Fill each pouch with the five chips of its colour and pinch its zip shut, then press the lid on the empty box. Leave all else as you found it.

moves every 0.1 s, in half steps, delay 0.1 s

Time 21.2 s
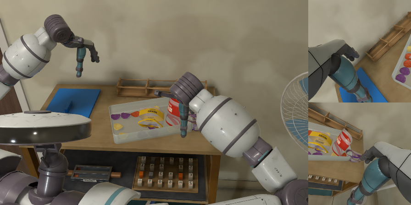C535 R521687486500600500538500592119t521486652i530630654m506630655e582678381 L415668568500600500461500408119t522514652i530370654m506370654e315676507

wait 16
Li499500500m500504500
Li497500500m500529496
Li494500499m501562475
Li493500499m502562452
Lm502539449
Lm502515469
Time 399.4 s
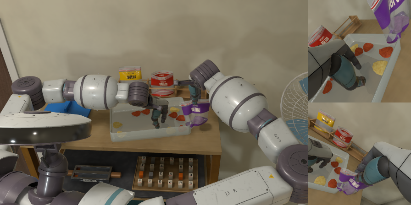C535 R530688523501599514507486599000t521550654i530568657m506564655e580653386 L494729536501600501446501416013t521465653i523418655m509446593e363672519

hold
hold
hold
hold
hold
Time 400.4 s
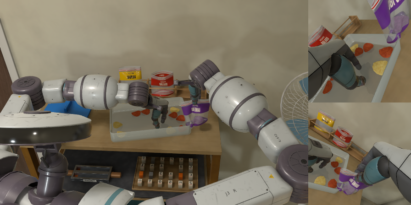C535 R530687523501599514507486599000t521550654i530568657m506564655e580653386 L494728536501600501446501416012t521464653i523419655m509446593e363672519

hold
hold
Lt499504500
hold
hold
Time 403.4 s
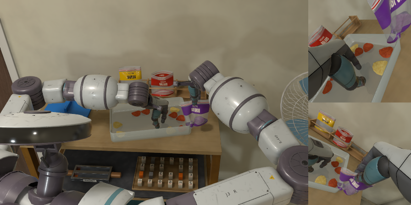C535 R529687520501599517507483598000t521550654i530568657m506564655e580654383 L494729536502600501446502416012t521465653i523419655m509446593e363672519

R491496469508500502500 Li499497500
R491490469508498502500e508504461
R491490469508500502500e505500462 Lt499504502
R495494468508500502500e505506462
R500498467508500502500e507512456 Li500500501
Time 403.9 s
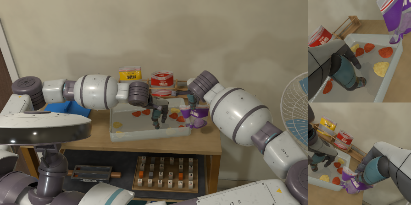C535 R527688512500597524507476597000t522550654i530569657m506564655e582656373 L494728536501600500446501416016t522468654i523416655m509446593e363672519

R502498467510498502500e505512454 Lt498500500i500502500
R504502468510500502500e505518454
R510502469510500500500e506520450 Lt497496499
R515504473510500502500e504520450 Lt497494499i500502500
R522502487504498507500t503530488e501510463 Lt497493499
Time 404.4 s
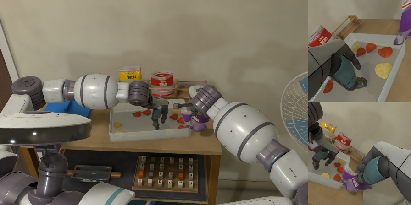C535 R528689505499595532507468594000t522550654i530569657m506565655e584660363 L495728535501600499446500416019t523471655i523418655m509446593e363672519

R529502501497498512500e500506484 Lt497491499
R532498512495500511500e499498494 Lt497492499
R536498515495500511500i499475490e499494498 Lt497491498
R536496515493498511500 Lt497491498
R535496517494498509500 Lt497491498
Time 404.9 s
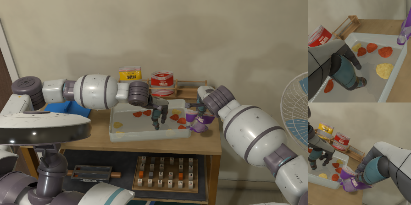C535 R535690506490595531509470595000t521550654i528569657m506565656e584662359 L495728535501600500446501416015t522468654i523419655m509446593e363672519

R532498520494500509500 Lt499492498
R527496525492500508500
R522496530491500504500 Li500499500
R519496533489500502500
R514494534489500502500 Lt501498500
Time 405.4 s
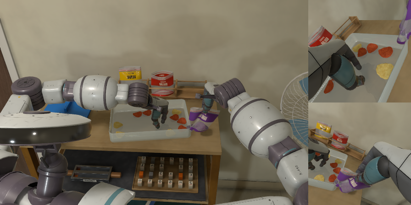C535 R540690512484596524510477597000t521550654i526569656m506565656e584661364 L495729536502600502446503416008t520461652i523420655m509446593e363672519

R514494534489500502500 Lt500500501
R514494534489500502500 Lt500501501i499498500
R514496534489500502500 Lt501503501
R508494535489500502500e491482547 Lt500505501
R502494535490498500500e490484549 Lt500507502
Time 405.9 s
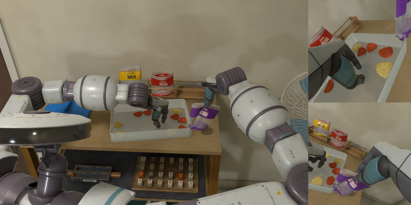C535 R542690520481597514509487599000t521550654i526569656m506564656e582659375 L495729536502600502446503416006t521459652i523418654m509446593e363672519

R494494534491498496500e489482547 Lt500508502
R488494532492500492500e487476544 Lt500509502
R485494529492500492500 Lt500511503i500501501
R481492528492500492500 Lt500513503
R481492528492500492500 Lt500514503
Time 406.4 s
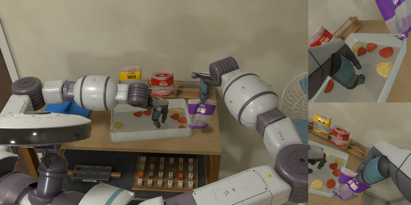C535 R539689527485599506508495600000t521550654i526569656m506564655e579654387 L495729536502600502446503416007t522459652i523418655m509446593e363672519

R478492530494500490500 Lt500514502
R479492528492500490500 Lt500514502
R478492523492498490500 Lt500514502
R479488509498498491500
R486486490507500496500 Lt500512502
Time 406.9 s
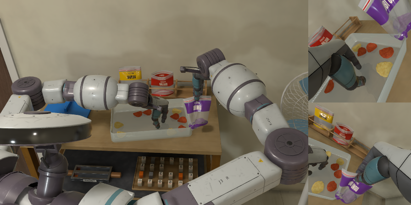C535 R533689532493600499507501600000t521549654i526569656m506564655e575650398 L495728536502600502446503416013t522465653i523418655m509446593e363672519

R491484477511500498500 Li500501499
R494484472511500498500
R494486472511500498500e512498458 Lt500509502
R496488474511500498500e512502460
R499488485e505498479
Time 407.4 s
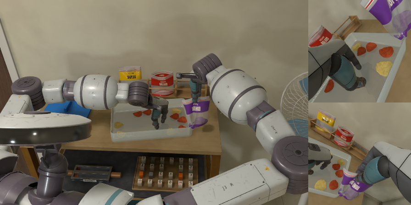C535 R530687525496600509507492599000t521549654i526569656m506564655e578650391 L494728536501600501446501416016t521468654i523419654m509446593e363672519

R501492496e502498490 Lt501506501
Re500500500 Lt501505501
hold
Lt501504501
Lt501503501
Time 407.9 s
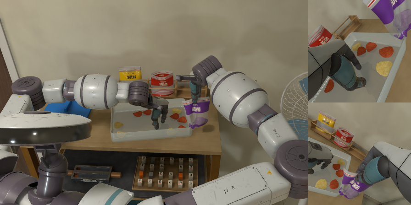C535 R530686524496599510507490599000t521549654i526569656m506564655e579651388 L494728536501600500446501416016t521468654i523419654m509446593e363672519

hold
Lt502502501
Lt502502501
Lt502501501
hold
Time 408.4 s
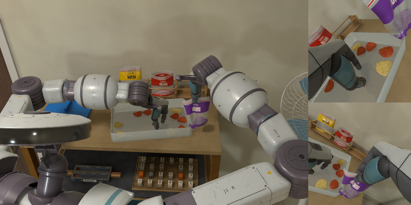C535 R530686524496599510507490599000t521549654i526569656m506564655e579651388 L494728536501600500446501416015t521468654i523419654m509446593e363672519

Lt502501500
Lt502500500
hold
hold
Lt502500501
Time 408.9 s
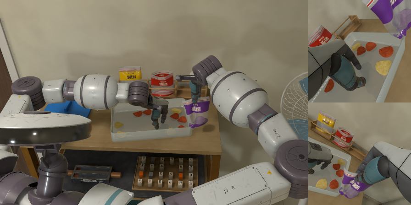C535 R530686524496599510507490599000t521549654i526569656m506564655e579651388 L494729536501600500446501416014t521467653i523419654m509446593e363672519

Li500499501
Lt502499501
hold
hold
Lt502500500
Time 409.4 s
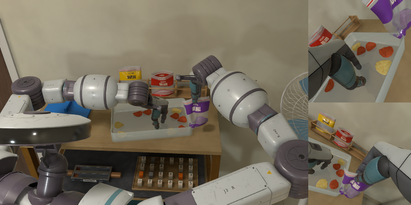C535 R530686524496599510507490599000t521549654i526569656m506564655e579651388 L494728536501600501446501416013t521466654i523419655m509446593e363672519

hold
hold
hold
hold
hold
Li499500499
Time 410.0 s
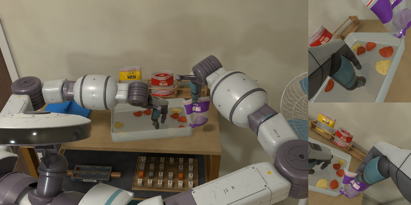C535 R530686524496599510507490599000t521549654i526569656m506564655e579651388 L494728536501600501446502416013t521466653i523419655m509446593e363672519

hold
Lt503499500
hold
hold
Li500500501
